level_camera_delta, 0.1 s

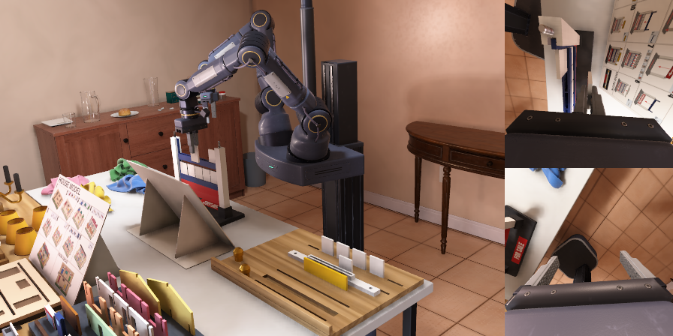R -219 440 2259, 0 100 0, 19 0 98, 110. L -246 462 1790, 0 100 0, -76 0 -65, 5. Base. Camera 737, -2 29 96, 100 7 0

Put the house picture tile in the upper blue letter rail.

R500500500500500500500 L479486549500499500495 B500500500
